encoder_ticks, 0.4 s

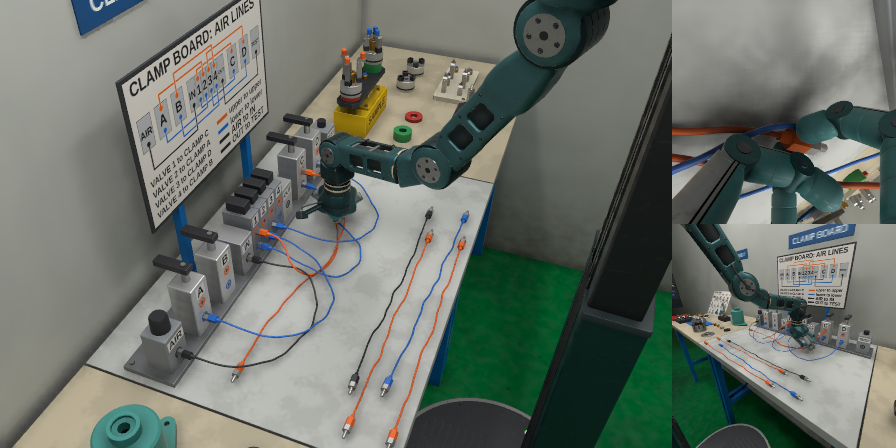R joints 17 22 57 5 -82 52, 505 -186 8, 21 -53 -82, 29 -77 57, 24, tips 0 29 104, 16 9 135, -11 6 136. Torso joints 840. Base. Camera 28 923 973, 31 -71 -64, -92 -40 0
2237,2302,2694,2101,1119,2636,24,0,29,104,16,9,135,-11,6,136,840,0,0,2048

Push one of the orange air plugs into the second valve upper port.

2184,2220,2899,2144,978,2531,9,0,29,104,6,4,128,-4,3,131,840,0,0,2048
